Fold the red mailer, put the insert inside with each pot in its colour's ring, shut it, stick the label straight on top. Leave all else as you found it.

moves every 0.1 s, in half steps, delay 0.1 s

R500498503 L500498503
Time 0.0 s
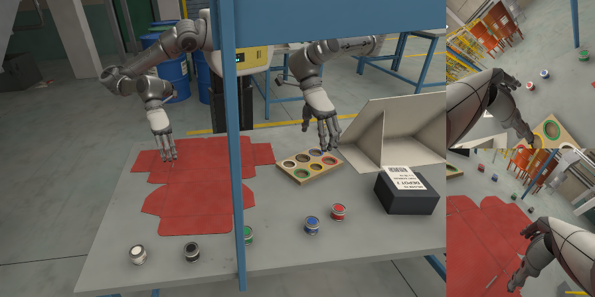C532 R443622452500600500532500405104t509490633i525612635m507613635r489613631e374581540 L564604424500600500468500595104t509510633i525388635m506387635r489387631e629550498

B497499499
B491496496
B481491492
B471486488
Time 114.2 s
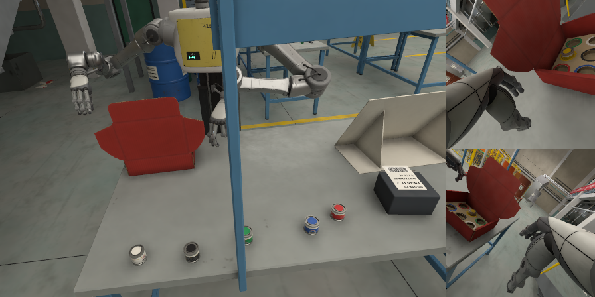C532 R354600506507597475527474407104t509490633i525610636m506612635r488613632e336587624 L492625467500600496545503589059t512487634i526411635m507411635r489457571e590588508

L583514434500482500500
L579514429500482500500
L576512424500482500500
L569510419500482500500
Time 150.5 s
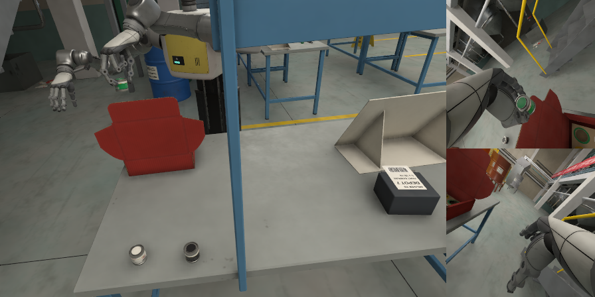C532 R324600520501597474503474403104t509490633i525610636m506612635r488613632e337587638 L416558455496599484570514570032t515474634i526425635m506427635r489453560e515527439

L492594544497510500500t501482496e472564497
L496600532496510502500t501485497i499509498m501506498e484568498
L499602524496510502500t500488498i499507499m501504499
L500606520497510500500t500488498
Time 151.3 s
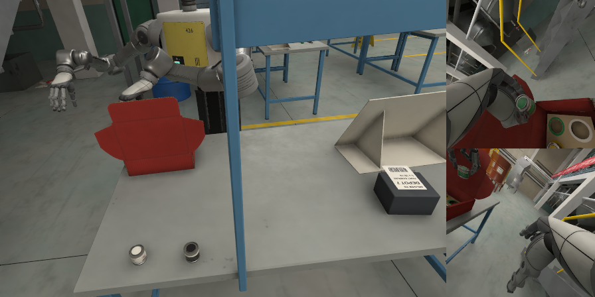C532 R324600520501597474503474403104t509490633i525610636m506612635r488613632e337587638 L413601466493597478579519559033t514475634i526425636m507426636r489453560e509557440

L504598505499506502500t501482495i498510497m500507497e517566517
L504574505499506502500t501482495e514550515
L503534502t501482496
Lt501485497i499509498m500506498
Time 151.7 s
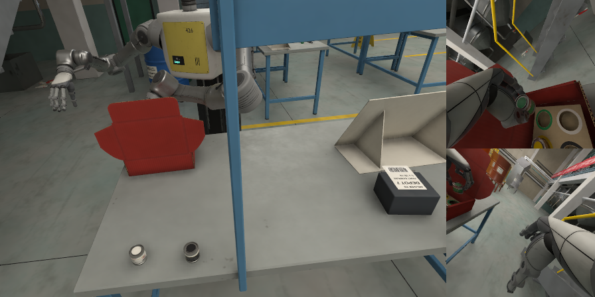C532 R324600520501597474503474403104t509490633i525610636m506612635r488613632e337587638 L413619467492597477581520554032t515474634i525425635m507427635r489453560e512570443

Lt500488498i499508498m500504499
Lt500488497
Lt501488497
Lt501487498
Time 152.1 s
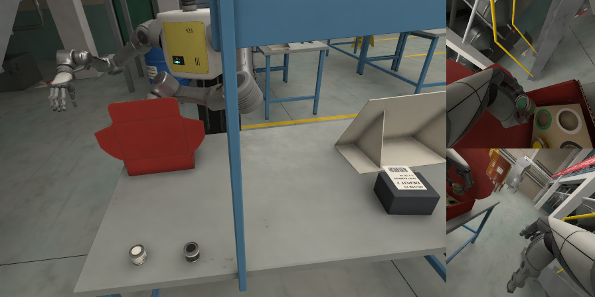C532 R324600520501597474503474403104t509490633i525610636m506612635r488613632e337587638 L413619467491597477581520554033t514475634i526425635m507427635r489453560e512571443

L504498501t501487498
Lt501487498
Lt501487497
Lt501487497
Lt501487497
L503502500t501488497
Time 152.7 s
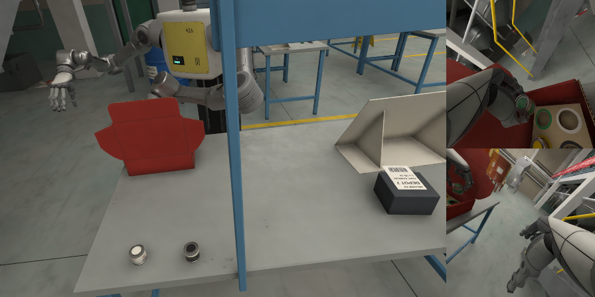C532 R324600520501597474503474403104t509490633i525610636m506612635r488613632e337587638 L413619467491597477581520555033t514475634i526425635m507426635r489453560e513571443

L504524498500498500500t501488497
L504548498t501487497
L504560498t501487498e503532512
L504560498t501487498
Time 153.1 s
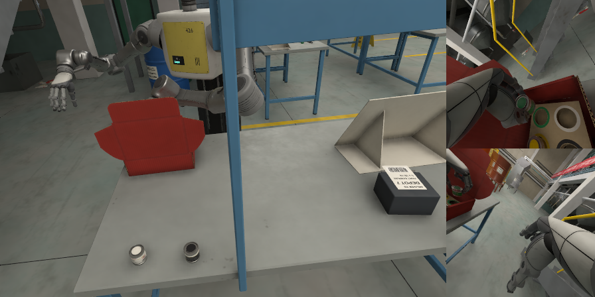C532 R324600520501597474503474403104t509490633i525610636m506612635r488613632e337587638 L413624467492597477581520555033t514475634i526425635m507426635r489453560e513574445

L501552498t501487497
L502540501t501487497
L505522506t501487497
L506510509t501487497
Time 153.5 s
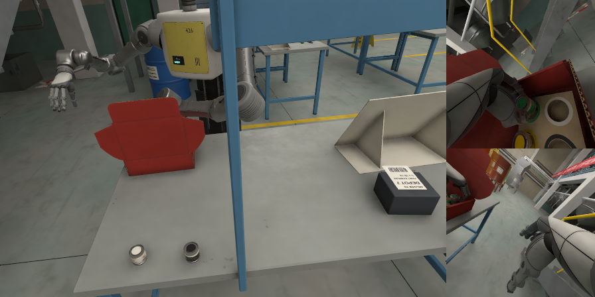C532 R324600520501597474503474403104t509490633i525610636m506612635r488613632e337587638 L413636466492597477581520555033t514475634i526425635m507426635r489453560e514581447

L505506504511500496500t501487497
L501510496520500493500t501488497
L497510490525500493500t501487497e501474488
L497512490522500494500t501485496i499509498m500506498
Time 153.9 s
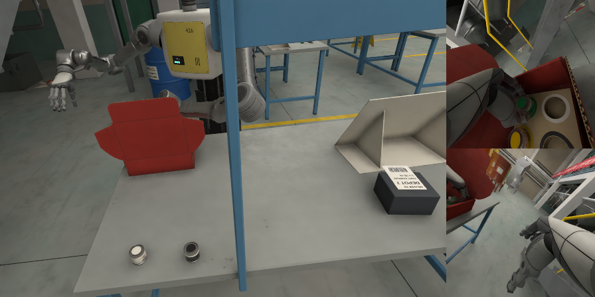C532 R324600520501597474503474403104t509490633i525610636m506612635r488613632e337587638 L414638467495599484581514556033t514475634i526425635m507426635r489453560e515581447

L499506494514500495500t502483496i498510498
Lt501485497i498509498
L503496500t501487497i498508498m500504499
Lt501488497
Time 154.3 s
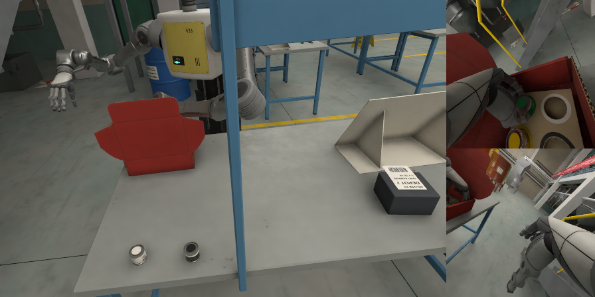C532 R324600520501597474503474403104t509490633i525610636m506612635r488613632e337587638 L413640466498600495582504557032t514474634i525425635m507427635r489453560e515577446

Lt501491498i499506499m500503499
Lt500497500i500502500m500501500
Lt500500501i500499500m500499500
L502496501t500501500
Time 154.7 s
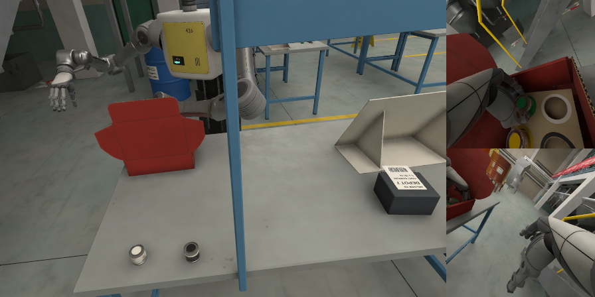C532 R324600520501597474503474403104t509490633i525610636m506612635r488613632e337587638 L413640466498600495582505557034t514475634i525425636m507426635r489453560e515577446

L504488501i500499500m500499500
L511452506t500500499i500499500m500499500
L518414509t500502500i500497500m500497500
L517394510502504501500t499506500i500494500m500492500r500501503e507426478
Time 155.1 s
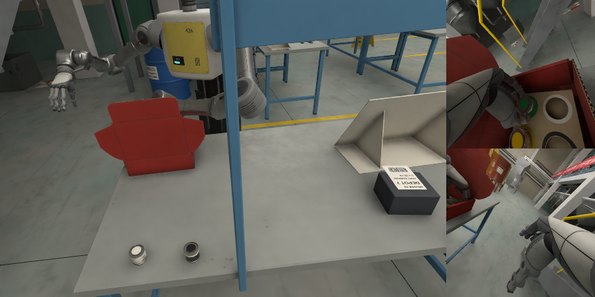C532 R324600520501597474503474403104t509490633i525610636m506612635r488613632e337587638 L414636466498600494582505558036t514476634i525423636m507425636r489453560e516575445

L512388504501506498500t498509500i500491500m500489500r500503506
L506384499501508498500t499509500i500491500m500490500r500503507
L504384498501510498500m500494500r500502507
L502384497501510498500e508400486
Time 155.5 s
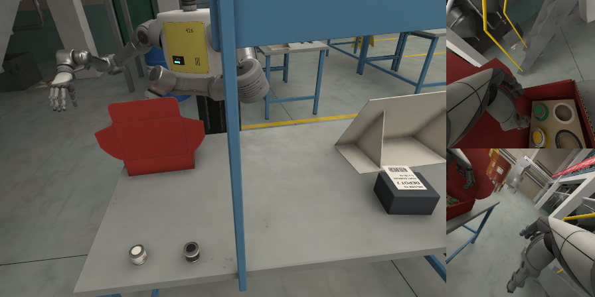C532 R324600520501597474503474403104t509490633i525610636m506612635r488613632e337587638 L416613467498600495584505555055t513485634i525414636m507414636r489456566e517559440

L502386494503508500500r500500503e509398492
L503386490503508500500
L503386485501508498500r500500501
L502388477501506498500
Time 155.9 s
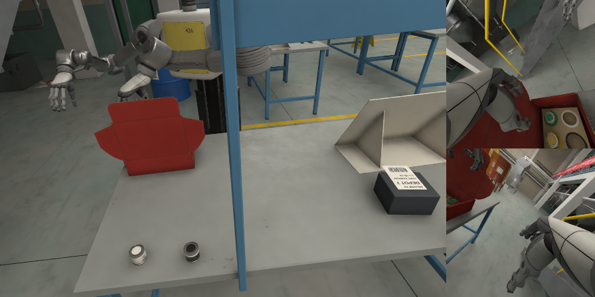C532 R324600520501597474503474403104t509490633i525610636m506612635r488613632e337587638 L416589465498600496587504549060t512487634i525411635m507412636r489457571e520539439

L502392467500504500500
L505404449502504501500
L508420429
L511458411e530476510
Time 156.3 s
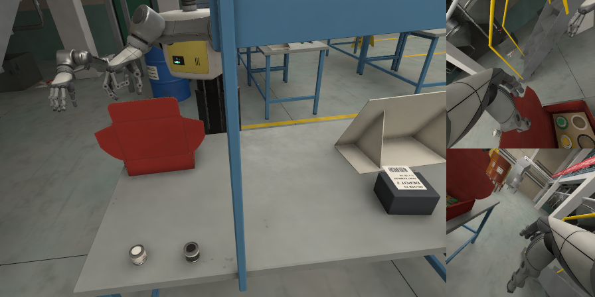C532 R324600520501597474503474403104t509490633i525610636m506612635r488613632e337587638 L416567458498600497589503546060t512488634i525411635m507412636r489457571e525522441

L515496399e528498506
L516528397500498500500
L518548401500496500500
L519560407500496500500
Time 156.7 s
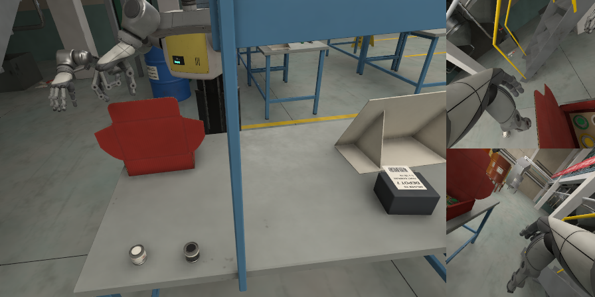C532 R324600520501597474503474403104t509490633i525610636m506612635r488613632e337587638 L418564438499600498589502545060t512488634i525411635m507412636r489457571e531521442

L521566411500494500500
L521570414500494500500
L522572417498492499500
L522574419497490500500
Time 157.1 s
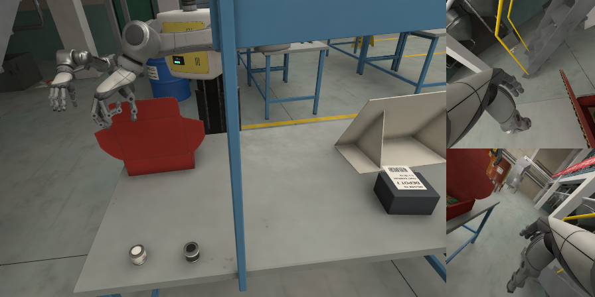C532 R324600520501597474503474403104t509490633i525610636m506612635r488613632e337587639 L422578418499600499588501548060t512488634i525411635m507412636r489457571e533529441

L521574421499490502500
L524576421500490500500e494540495
L524578421500488500500e485538497
L523578422497486500500
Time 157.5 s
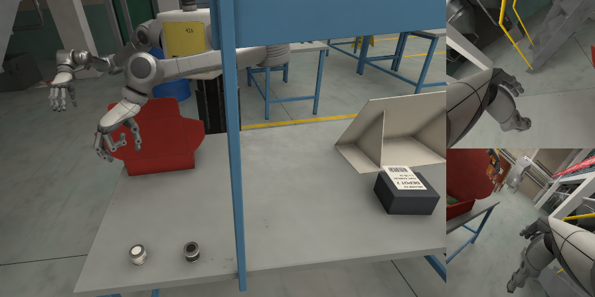C532 R324600520501597474503474403104t509490633i525610636m506612635r488613632e337587639 L426593401500600500584500554060t512488634i525411635m507412636r489457571e533537440

L521578424497486500500
L524578423497486500500
L523580425500484500500
L522582427500482500500
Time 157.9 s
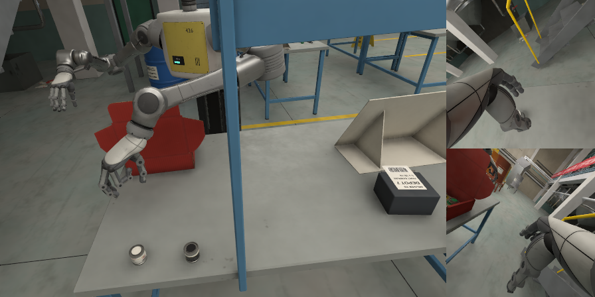C532 R324600520501597474503474403104t509490633i525610636m506612635r488613632e337587639 L430610383500600500578500562060t512488634i525411635m507412636r489457571e529546440

L519580427497482500500
L511576424497480500500
L503566425498480499500
L499538454498486499500
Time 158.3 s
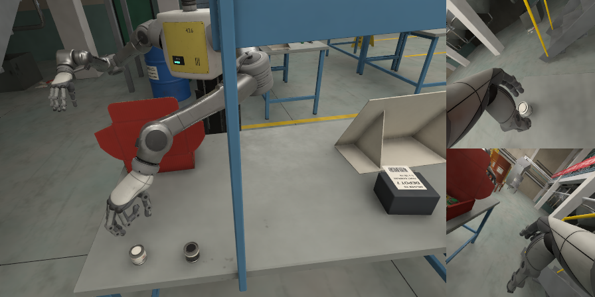C532 R324600520500597474503474403104t509490633i525610636m506612635r488613632e337587639 L434626367499600501570500572060t512488634i525411635m507412636r489457571e519557440

L498512486
hold
hold
hold
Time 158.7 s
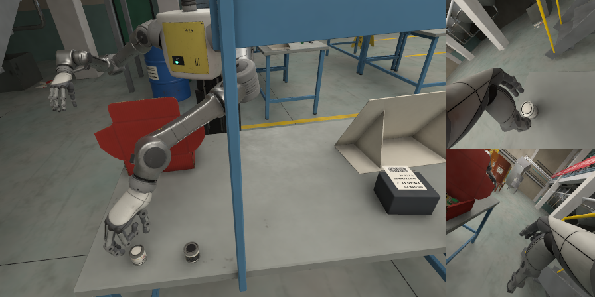C532 R324600520501597474503474403104t509490633i525610636m506612635r488613632e337587639 L433631361500600501565500576060t512488634i525411635m507412636r489457571e512560441

hold
L500502503
L500502503
L500500503
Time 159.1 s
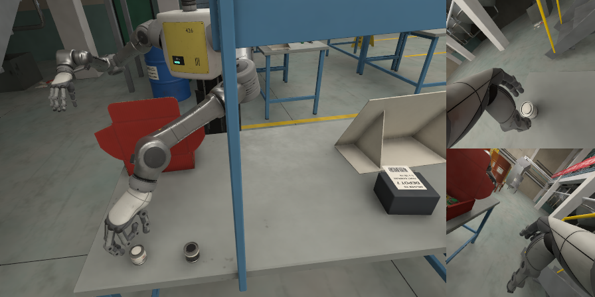C532 R324600520501597474503474403104t509490633i525610636m506612635r488613632e337587639 L433632361500600500565500576060t512488634i525411635m507412636r489457571e511560441

Le490498500
hold
hold
L503522492t501496500i500503500m500504500
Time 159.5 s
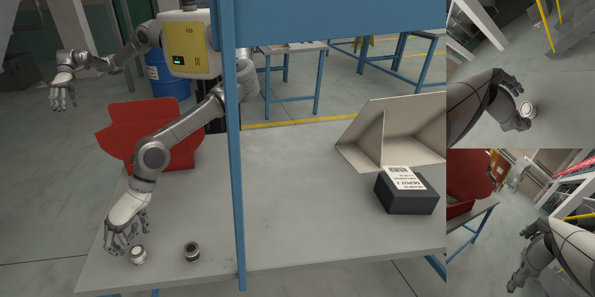C532 R324600520501597474503474403104t509490633i525610636m506612635r488613632e337587639 L433632361500600500565500576060t512488634i525411635m507412636r489457571e511560441

L505546484t501493500i500506500m500507500
L504552488t502490500i500509500m500510500
L502538497t502490500i500511500m500510500
L503520502t502490500i500511500m500506500
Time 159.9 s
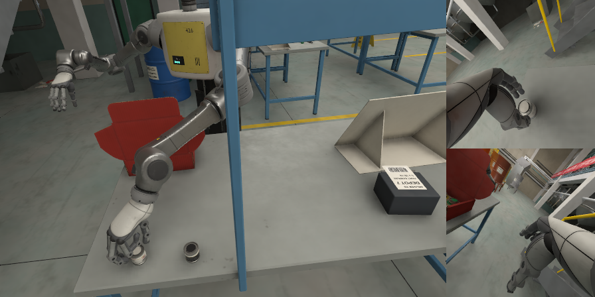C532 R324600520501597474503474403104t509490633i525610636m506612635r488613632e337587639 L433639358500600501565499576047t513481634i525417636m507418636r489457571e505565442

Lt501492501i500505500m500506500
L503498502t500501500i500501500m500502500
Lt500495498i499504498m500505498r500500499
Lt501487496i499508498m499507497r500500497
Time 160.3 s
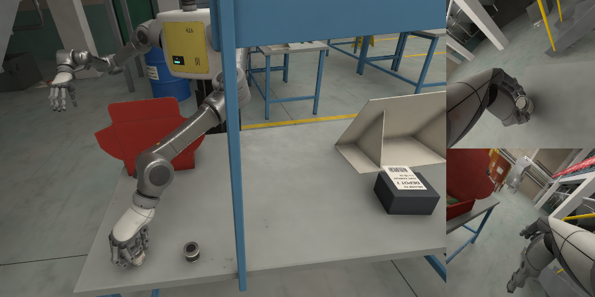C532 R324600520501597474503474403104t509490633i525610636m506612635r488613632e337587639 L433642358500600500565500576035t514476635i526424636m507424636r489457571e504566443

Lt501482496i499508498m499508497
Lt501483496r500500497
Lt501482496i499509498m500509497r500500497
Lt501482496r500500497
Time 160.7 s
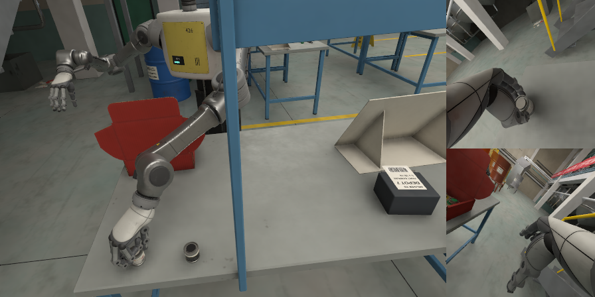C532 R324600520501597474503474403104t509490633i525610636m506612635r488613632e337587639 L433642358500600500565500576033t514475634i525426635m506426635r489457568e504567443

Lt501482496r500500497
L505496504t501482495r500499497
Lt501482495r500499497
L505496504t501482495r500499497
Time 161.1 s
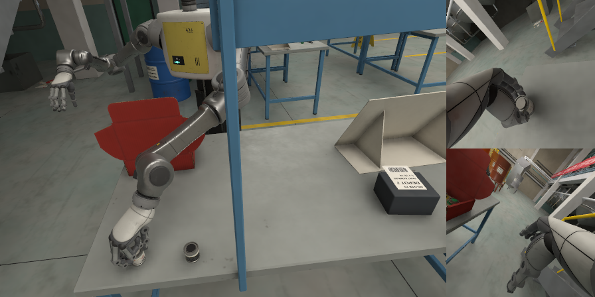C532 R324600520501597474503474403104t509490633i525610636m506612635r488613632e337587639 L433642358500600500565500576033t514475634i526426635m507426635r489456564e504566442

L502496504t501483496r500499498
Lt501483496
Lt501483496r500498499
L501478506500502500500t501483496
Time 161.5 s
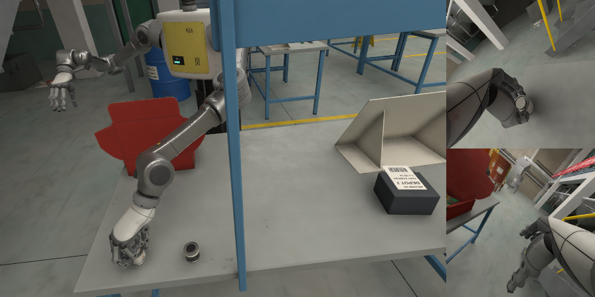C532 R324600520501597474503474403104t509490633i525610636m506612635r488613632e337587639 L433642358500600500565500576033t514474634i526426635m507426635r489455561e505566442

L498436509t501482496e520464490
L491404518500506503500t500482496e532444484
L480402537503508502500t500482496e529444487
L466410552505510504500t500482496e522452491
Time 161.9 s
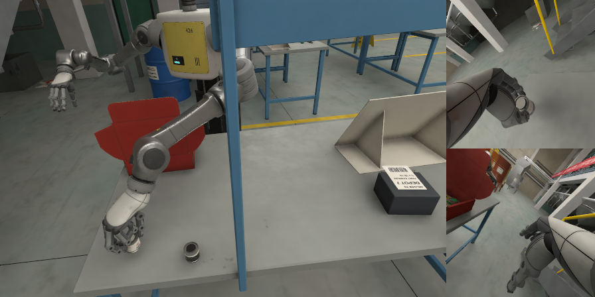C532 R324600520501597474503474403104t509490633i525610636m506612635r488613632e337587639 L431629361499600500567500574033t514474634i526426635m507426635r489453560e510560440

L457420562505510504500t500482496e515458493
L450430568506510502500t500482496
L448434571508510503500t500482496
L447436572508508503500t500482495
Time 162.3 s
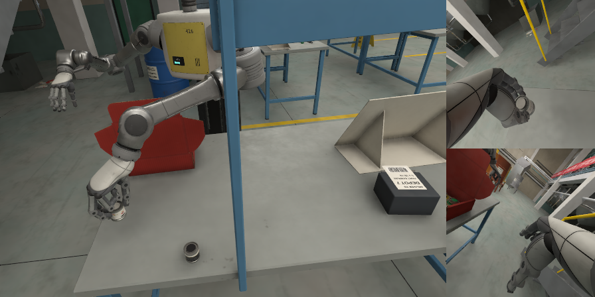C532 R324600520501597474503474403104t509490633i525610636m506612635r488613632e337587639 L422613374498600503572499569033t514475634i526426635m507426635r489453560e515550439

L448440574506508502500t500482495
L444442576505506504500t500482495
L443446577505506504500t500482496e478472499
L445450578506506502500t500482496m500509498
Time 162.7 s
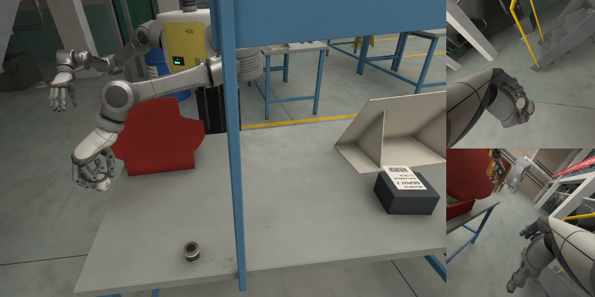C532 R324600520501597474503474403104t509490633i525610636m506612635r488613632e337587639 L410601390496600507575499566032t514474634i526426635m507426635r489453560e514545438

L447450578506504502500t500482496
L448450581506504502500t500482495
L451454583t500482495m500509497
L453456587504502501500t500482496
